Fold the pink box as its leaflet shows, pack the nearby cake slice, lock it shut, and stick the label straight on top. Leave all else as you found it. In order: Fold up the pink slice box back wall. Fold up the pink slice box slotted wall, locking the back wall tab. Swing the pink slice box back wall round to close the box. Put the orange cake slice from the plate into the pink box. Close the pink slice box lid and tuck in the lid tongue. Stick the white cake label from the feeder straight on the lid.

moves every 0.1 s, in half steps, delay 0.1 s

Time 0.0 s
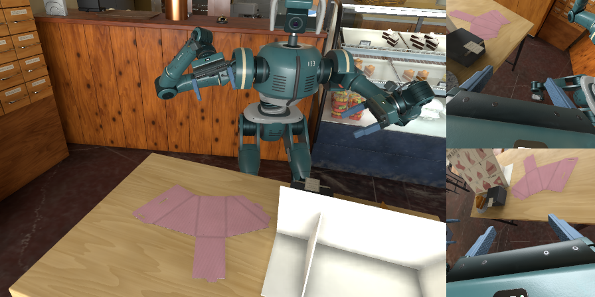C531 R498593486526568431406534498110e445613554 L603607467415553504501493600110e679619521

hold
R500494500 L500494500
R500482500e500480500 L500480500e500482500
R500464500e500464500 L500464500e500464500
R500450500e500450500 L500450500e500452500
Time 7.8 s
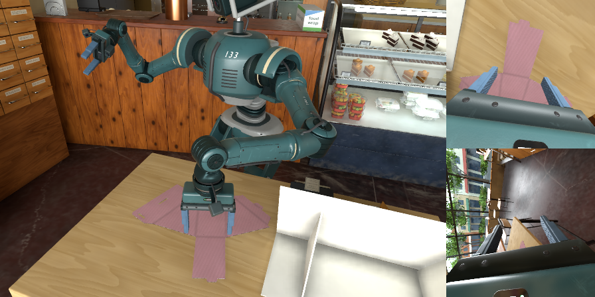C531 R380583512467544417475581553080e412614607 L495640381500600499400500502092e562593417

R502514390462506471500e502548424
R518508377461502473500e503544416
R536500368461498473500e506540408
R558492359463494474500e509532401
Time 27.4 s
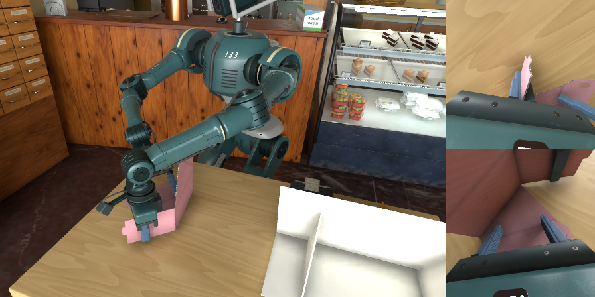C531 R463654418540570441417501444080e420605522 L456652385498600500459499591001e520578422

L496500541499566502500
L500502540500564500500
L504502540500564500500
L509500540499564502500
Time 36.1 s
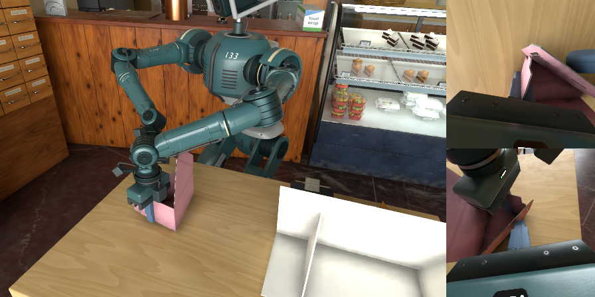C531 R451643419501564423400500499000e415579521 L457653403500600500552500585002e527575419

R514502484 L499506497
R511502487 L499504497
L499502497
L498500499
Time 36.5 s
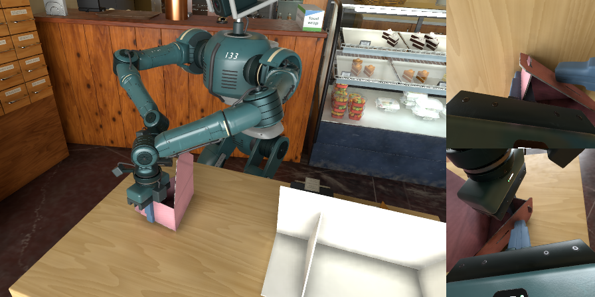C531 R454643416500564423400499499000e417580519 L457653403499600500552500585002e527575419

R500500500
R492500510 L498504499
R483500522e483492517 L498508499
R475502527
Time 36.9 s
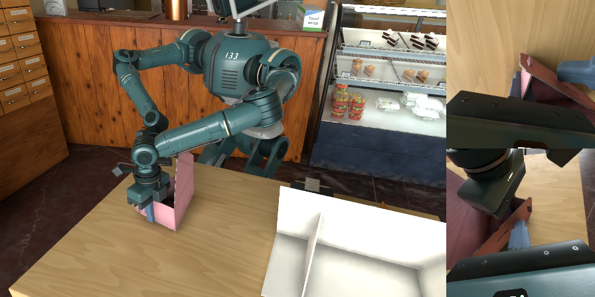C531 R453643417500564423400500499000e417580519 L457653403500600499552501585002e527575419

R476500525
R485504518
hold
hold
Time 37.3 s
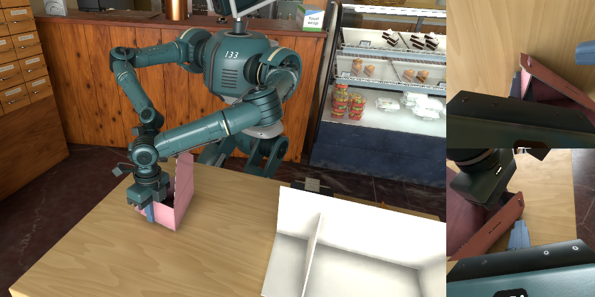C531 R449643422501564423400500499000e412579524 L457653403500600499552501585002e527575419

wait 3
R498500499
hold
L501508498
hold
hold
R483480517500500500540 L504496512497518501500
R466460541500500500540 L509486527497540501500
R449440564500500500540e455444569 L516482544497562501500
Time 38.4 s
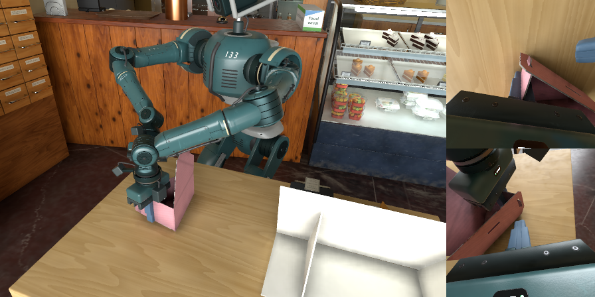C531 R448642423501564423400500499000e411578526 L457653404500600500556500583002e528574419

R440434576501500498540e454436585 L519486558499578502500
R442440570501500498540e463442584 L521494563500586500500
R456454556500500500540e478456564 L521498563500586500500
R477476532500500500540e491474535 L523500564500588500500
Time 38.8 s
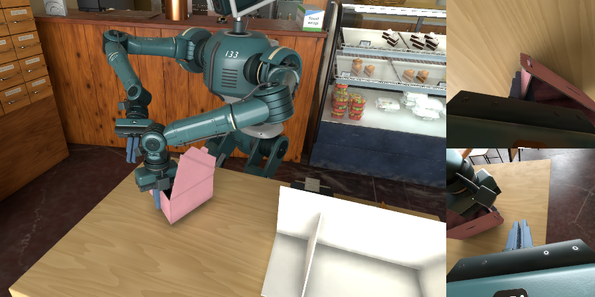C531 R437630436501564423400500499003e402566542 L460650414498600499587502550001e534571417

R492492510500500500539e498488510 L523500564502588501500
L521500563502586501500
L522500561501586498500
L522500561501588498500
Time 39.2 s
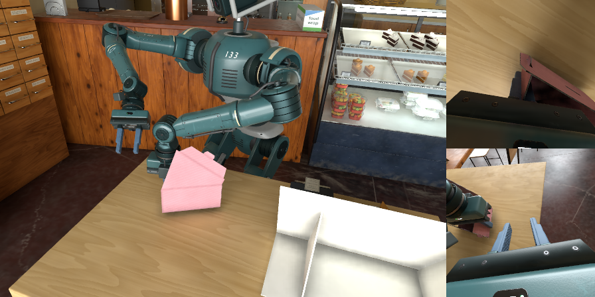C531 R433625441501563423400500499044e401563547 L466650429498600500598502480001e538570416

L522500561500588500500e502492501
L524502562500588500500
L524500562500588500500
L522500561503588499500
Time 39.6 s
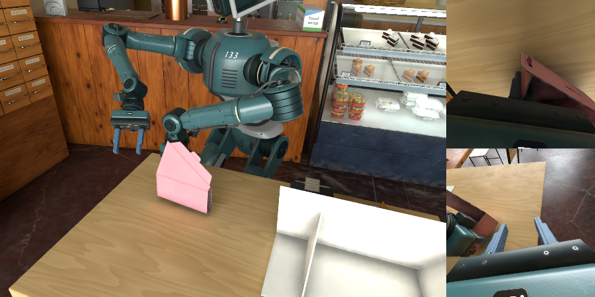C531 R433625441501564423400500499056e401563547 L471650441498600501566501425001e538569416

L520500561503586499500
L520502556500580500500e486496503
L517504547500568500500e483494505
L510512529500542500500
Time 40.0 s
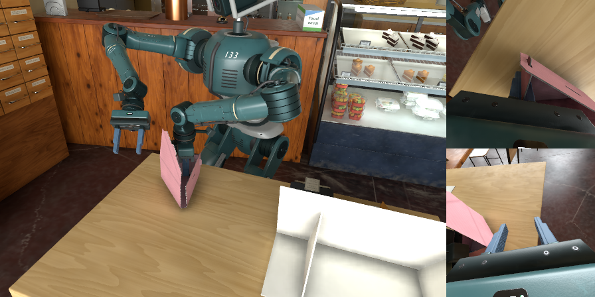C531 R433625441501564423400500499056e401563547 L475650454500600502510502401001e537570417

L504520512500516500500
R500500500 L503516503
hold
hold
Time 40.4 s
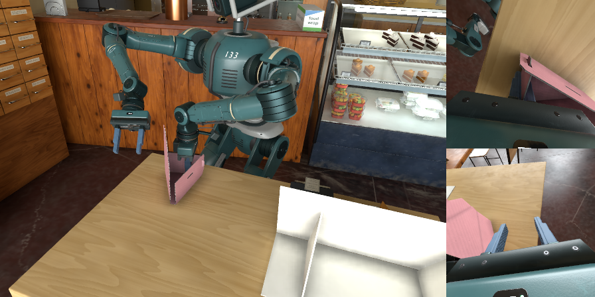C531 R433625441501564423400500499056e401563547 L477652458500600500491500400002e535570417

hold
R477496521507506494500 L500502500503500499540
R449490545513512488500 L500498500503500499540
R419480568518516485500 L498486499503498499540
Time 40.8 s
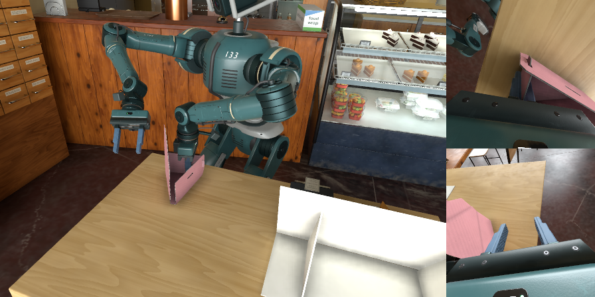C531 R433625442501564423400500499056e401562548 L477653458500600500491500400002e534570417

R401474577521518484500 L499470497502498501540
R388466574520518486500 L499436497502500501539
R380460565519518490500 L501402498
R377454555517516494500e496496556 L510388491501500496500
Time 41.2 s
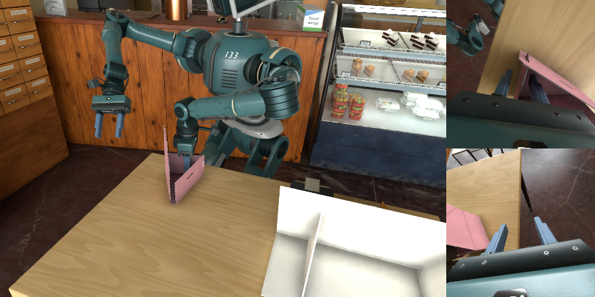C531 R415621456499573432401510513056e399554565 L477648458500600501491501400036e537567417

R376448546517514495500e499498538 L523396483503500491500
R375442533515510499500e501498515 L544432474509498480500
R380442520514506503500e501498492 L558468470513494471500
R408448500512500507500e504490467 L544492478510494478500
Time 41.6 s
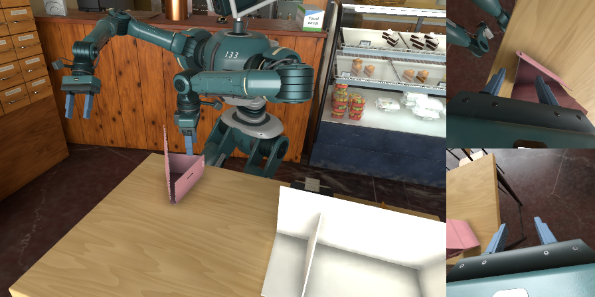C531 R385609468495582443404512526056e398554573 L482626454507600504491505400062e544559418

R441458487514496509500
R471474485
hold
R498502499501500503500
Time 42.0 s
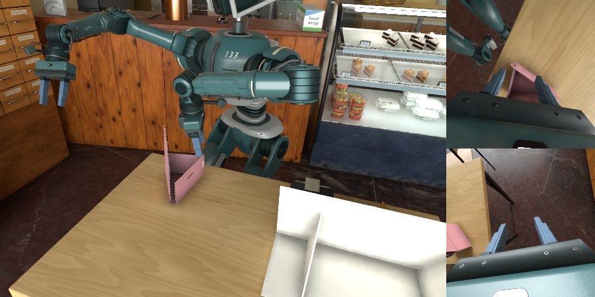C531 R371601467493586450403506525056e399552566 L487624452516598509495510401062e547559417

hold
L500500500
R500500500
B499502501
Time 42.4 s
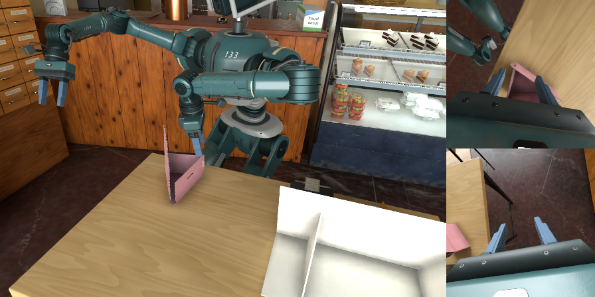C531 R371601467492586451403505525056e399551566 L487625452516598509495510401062e547559417

B498506503
B498510505
B497514506
B496517508
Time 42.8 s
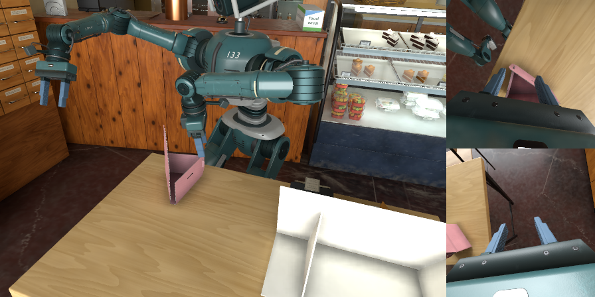C531 R373601465492586450403505524056e401551564 L490624450516598509495510401062e550559416

B494521509
B494524511
B493527512
B492530514
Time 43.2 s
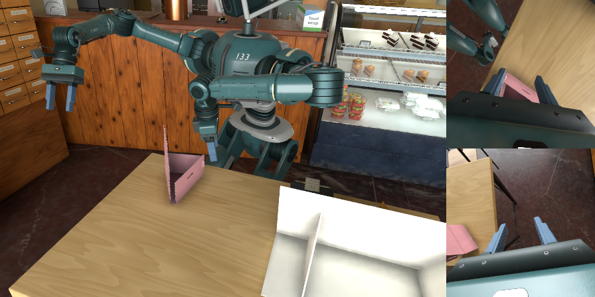C531 R383601457493586450403505522056e408551556 L500624445516598509498510401062e561559413

B491532515
B491535516
B491536517
B491538517
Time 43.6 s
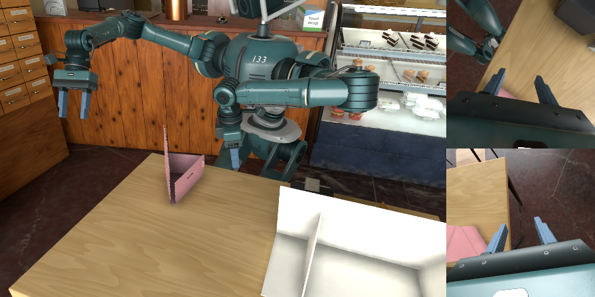C531 R399601444495586450402505518056e420551544 L516624437515598510502510401062e578559407

B490538518
B489539518
B489539518
B490540518
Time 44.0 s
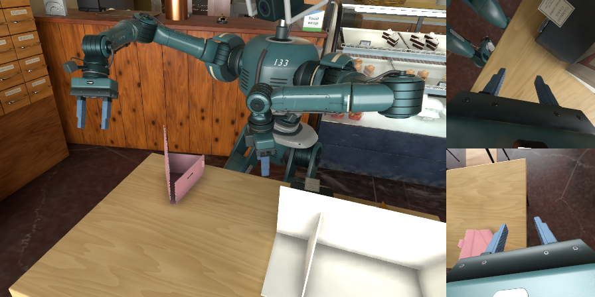C531 R419601429498586450401505512056e434551531 L536625429515598511508510401062e600559402

B490539518
B490537517
B491535516
B492534516
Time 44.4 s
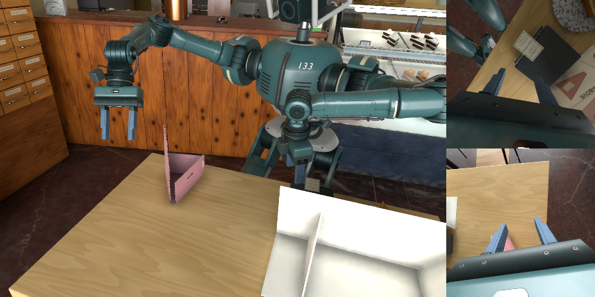C531 R440601415501587450400505507056e450551518 L557625421514598512513510401062e622559398

B492532515
B492530514
B493526512
B494523511
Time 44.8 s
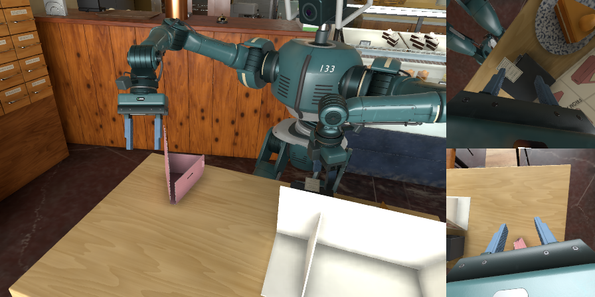C531 R457601404503587450400505503056e463551507 L574625415513598512517510402062e640559395

B495520509
B496517507
B497513506
B498508504
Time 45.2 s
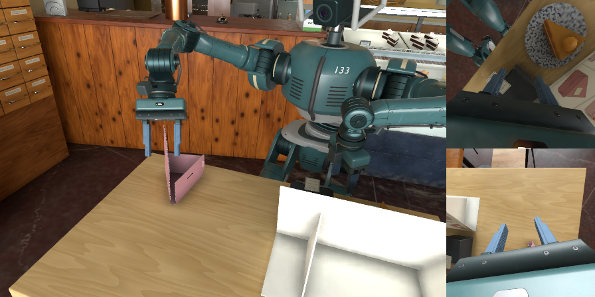C531 R469601398504586450400505500056e472551501 L586624412513598513520510403062e652559394

B499504502
hold
hold
hold
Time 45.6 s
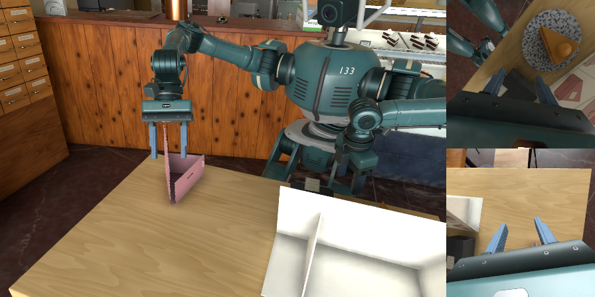C531 R472601396505586450400505499056e474551499 L588624412513598513521510403062e655559394

hold
L523498500511490487500
L548496498524478475500
L560500494533462463500
L561504491536450456500
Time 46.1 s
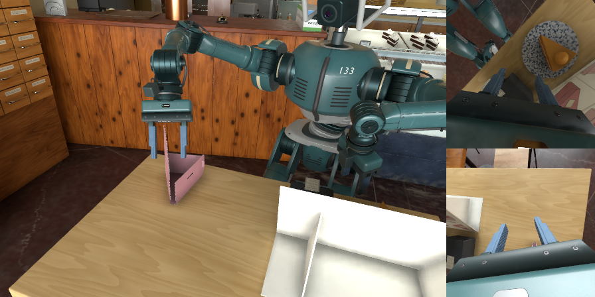C531 R472601396505586450400505499056e474551499 L591624412518597519526514404062e656560394

L554508480530440454500e505518498
L548510462521434454500e509514499
L543512441513430458500e513514500
L538512425507432464500e513516500
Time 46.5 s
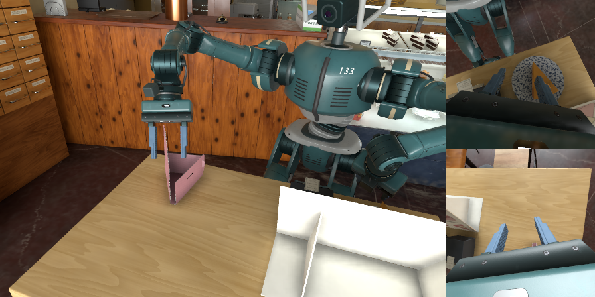C531 R472601396505586450400505499056e474551499 L603625408532581549565519426062e659564393

L531508428502444473500e508508501
L523506444499460480500e503508499
L511502470497480490500e502502501
L503502491499494497500
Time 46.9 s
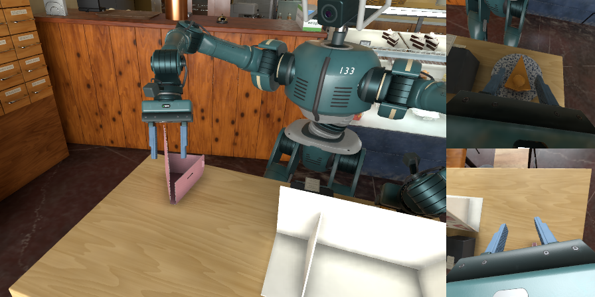C531 R472601396505586450400505499056e474551499 L611627393523571567594501466062e661566393

hold
hold
hold
hold
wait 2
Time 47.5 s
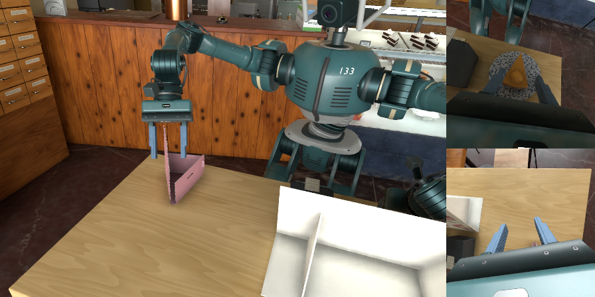C531 R472601396505586450400505499056e474551499 L612627392522571567595500469062e661566394

hold
L497500501
hold
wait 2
L503518520
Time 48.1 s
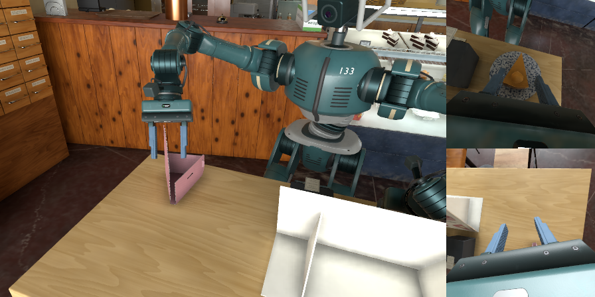C531 R472601396505586450400505499056e474551499 L611627392522571567595500469062e660566393

L507540539
L511552540
L508550531500502500500
L505546521
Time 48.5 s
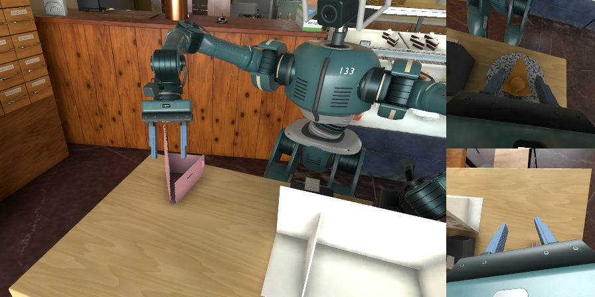C531 R472601396505586450400505499056e474551499 L612633397522571567595500469062e663569394

L503538514
L502522507
hold
hold
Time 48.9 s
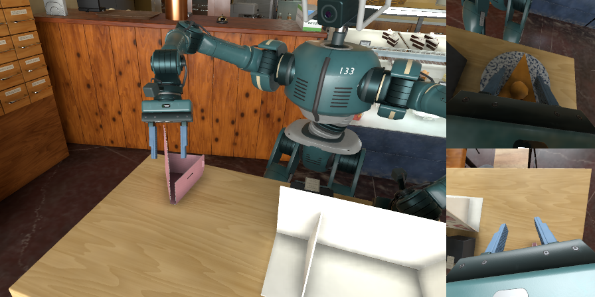C531 R472601396505586450400505499056e474551499 L613642401522571567595500468062e663572394

hold
L500500500500500500497
hold
L500500500500500500497
hold
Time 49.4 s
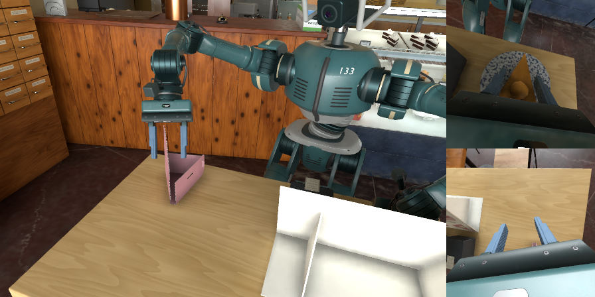C531 R472601396505586450400505499056e474551499 L613642401522571567595500468059e663572394

L500500500500500500497
hold
L500500500500500500497
hold
hold
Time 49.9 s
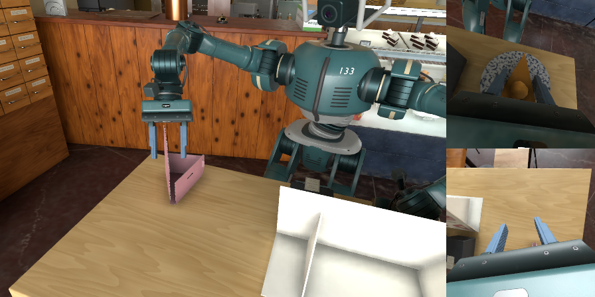C531 R472601396505586450400505499056e474551499 L613642401522571567595500468053e663572394

L500500500500500500497
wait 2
L500472500500500500497
L504444501498498499500e516470508
L526430512486484493500
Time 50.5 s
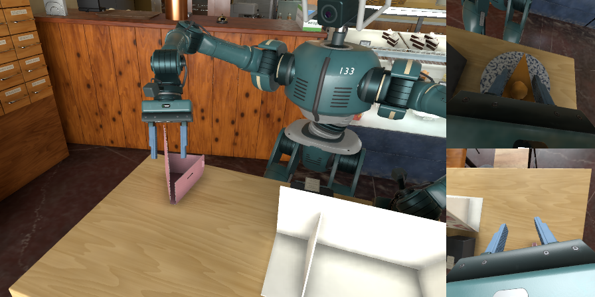C531 R472601396505586450400505499056e474552499 L613640401522571567595500468050e664572394

L550434521471468485497
L571448522456450480500
L575460515448438474500
L565468498448428474500
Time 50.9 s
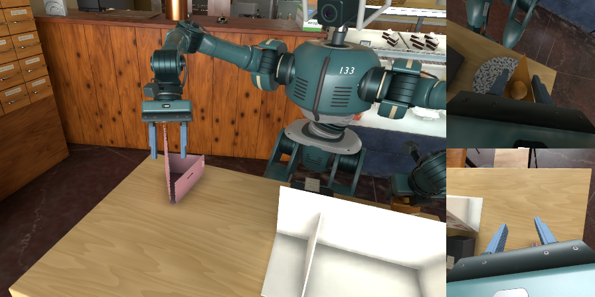C531 R472601396505586450400505499056e474551499 L623627404516581556599487490049e681565403

L544468478449422477497
L519470456452418480500
L495470445454416481500
L466474436456414486500e481472487
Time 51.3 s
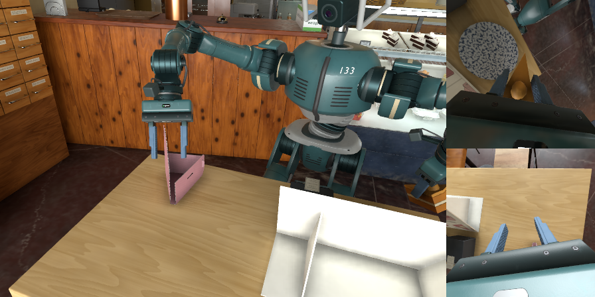C531 R472601396505586450400505499056e474551499 L632620400507596527584480550047e698569416

L443476436459414491500e465452474
L419480442460412500497e445442465
L398484454460412504500
L381490475462414511500
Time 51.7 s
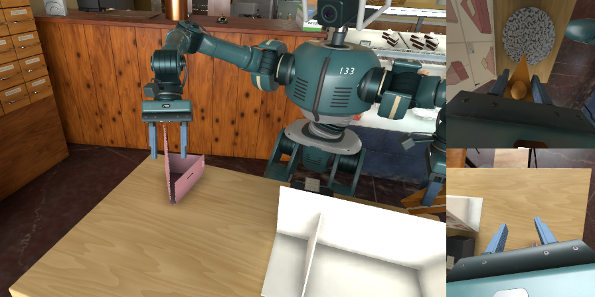C531 R472601396505586450400505499056e474551499 L621615387504600500536499593046e691561411

L372494493463418518500
L388498508469432521500
L415500516479452518500
L453500512490474511500
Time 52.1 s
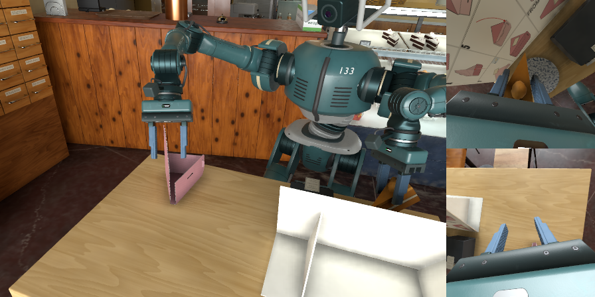C531 R472601396505586450400505499056e474551499 L597614385500597475478525594046e671549402

hold
L497500501499500502497
hold
hold
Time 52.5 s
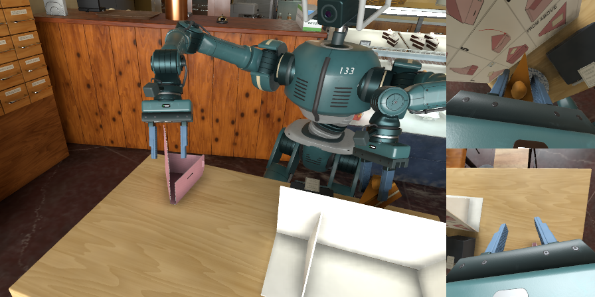C531 R472601396505586450400505499056e474551499 L591614386498595470466528590045e666547401

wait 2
B500499500
B499497501
B499493501
B498490502
